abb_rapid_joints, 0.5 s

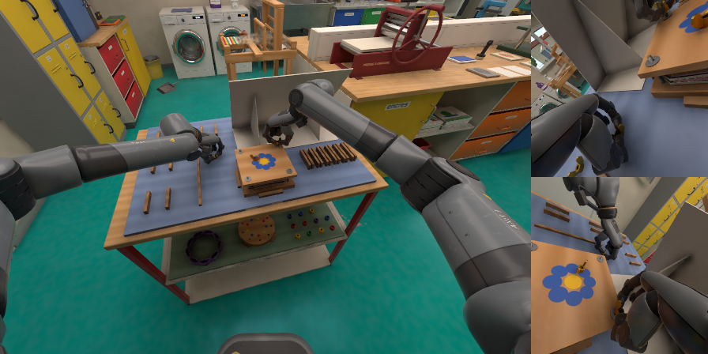R joints 66 35 -50 71 81 -64 -20, 703 -47 83, 0 0 -100, 49 87 0, 2, tips 17 32 107, 25 56 108, 6 45 64, -14 42 57. L joints 70 59 -84 88 64 -36 32, 706 191 11, 4 5 -100, -90 43 -2, 1, tips 18 -34 107, 25 -57 107, 6 -45 63, -14 -42 56. Torso joints 567. Base. Head 0 47. Camera 130 -1 522, 68 -1 -73, -1 -100 0
T_ROB_R: MoveAbsJ [66.1,34.5,-49.8,70.8,81.2,-63.7,-20.4], vmax, fine, tool0;
T_ROB_R: g_MoveTo 1.8;
T_ROB_R: Set_thumb [17.0,32.0,107.0];
T_ROB_R: Set_index [24.8,55.9,108.5];
T_ROB_R: Set_middle [5.6,44.7,63.8];
T_ROB_R: Set_ring [-13.5,42.5,57.1];
T_ROB_L: MoveAbsJ [70.2,58.7,-84.3,87.6,64.5,-36.0,31.6], vmax, fine, tool0;
T_ROB_L: g_MoveTo 1.3;
T_ROB_L: Set_thumb [17.7,-33.5,106.6];
T_ROB_L: Set_index [24.9,-57.4,107.5];
T_ROB_L: Set_middle [5.6,-45.2,63.1];
T_ROB_L: Set_ring [-13.5,-42.4,56.4];
Set_torso [567.2];
Set_base [0.0,0.0,0.0];
Set_head [-0.5,46.9];

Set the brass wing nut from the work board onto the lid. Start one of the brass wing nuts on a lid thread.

T_ROB_R: MoveAbsJ [65.4,34.7,-50.3,71.8,79.4,-62.5,-17.7], vmax, fine, tool0;
T_ROB_R: g_MoveTo 0.2;
T_ROB_R: Set_thumb [18.7,35.2,105.9];
T_ROB_R: Set_index [24.7,52.5,106.6];
T_ROB_R: Set_middle [5.6,44.7,63.7];
T_ROB_R: Set_ring [-13.5,42.4,57.2];
T_ROB_L: MoveAbsJ [70.1,58.6,-84.4,87.3,64.6,-36.0,31.5], vmax, fine, tool0;
T_ROB_L: g_MoveTo 0.0;
T_ROB_L: Set_thumb [18.6,-41.7,103.3];
T_ROB_L: Set_index [23.9,-49.5,102.8];
T_ROB_L: Set_middle [5.6,-44.9,63.7];
T_ROB_L: Set_ring [-13.3,-41.6,56.8];
Set_head [-0.3,46.9];
